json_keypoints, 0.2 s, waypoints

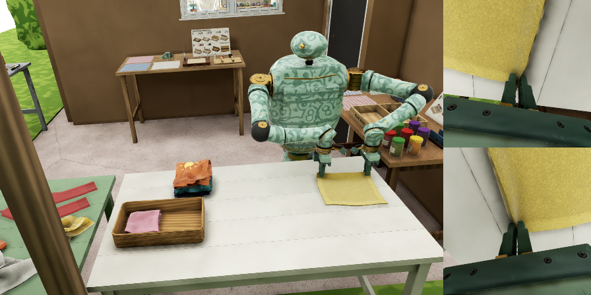R 376 3 830, 0 0 -100, 100 -10 0, 5. L 394 215 828, 1 1 -100, -100 8 -1, 7. Base. Camera 1695 -518 1736, -88 4 -48, 7 100 -5
{"right": {"points": [376.1, 3.0, 949.8, 363.7, 4.5, 829.8, 388.2, 2.0, 829.8]}, "left": {"points": [393.3, 214.3, 947.7, 381.0, 216.2, 827.6, 407.5, 214.0, 827.8]}, "base": [0.0, 0.0, 0.000]}

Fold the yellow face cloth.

{"right": {"points": [381.7, 3.0, 961.4, 371.6, 4.2, 841.4, 391.5, 2.2, 841.3]}, "left": {"points": [398.9, 214.3, 959.2, 385.9, 216.2, 839.2, 413.6, 213.9, 839.3]}}
